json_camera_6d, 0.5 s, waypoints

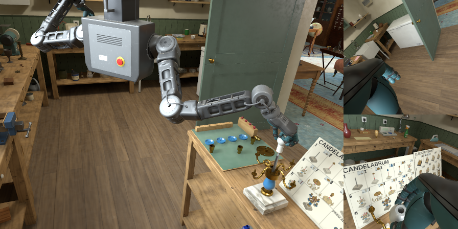R 445 101 1021, 13 71 69, 79 35 -51, 30, tips 15 22 124, 24 67 126, 6 68 125, -10 43 56. L -559 -607 1732, -6 89 46, -44 39 -81, 96, tips 15 12 123, 21 -106 124, 4 -106 125, -13 -107 122. Base. Camera 861, 6 -89 -46
{"right": {"position": [0.445, 0.101, 1.021], "rotation": [0.598, -0.609, 0.521, 0.791, 0.345, -0.505], "gripper": 0.030, "thumb": [0.015, 0.022, 0.124], "index": [0.024, 0.067, 0.126], "middle": [0.006, 0.068, 0.125], "ring": [-0.010, 0.043, 0.056]}, "left": {"position": [-0.559, -0.607, 1.732], "rotation": [0.894, 0.255, -0.370, -0.444, 0.386, -0.808], "gripper": 0.096, "thumb": [0.015, 0.012, 0.123], "index": [0.021, -0.106, 0.124], "middle": [0.004, -0.106, 0.125], "ring": [-0.013, -0.107, 0.122]}, "base": [0.000, 0.000, 0.000]}

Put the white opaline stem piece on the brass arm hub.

{"right": {"position": [0.445, 0.110, 1.027], "rotation": [0.600, -0.607, 0.522, 0.791, 0.350, -0.503], "gripper": 0.016, "thumb": [0.015, 0.040, 0.119], "index": [0.022, 0.057, 0.123], "middle": [0.007, 0.061, 0.123], "ring": [-0.010, 0.042, 0.056]}, "left": {"position": [-0.559, -0.607, 1.732], "rotation": [0.894, 0.255, -0.369, -0.444, 0.386, -0.808], "gripper": 0.096, "thumb": [0.015, 0.012, 0.123], "index": [0.021, -0.106, 0.124], "middle": [0.004, -0.106, 0.125], "ring": [-0.013, -0.107, 0.122]}, "base": [0.000, 0.000, 0.000]}
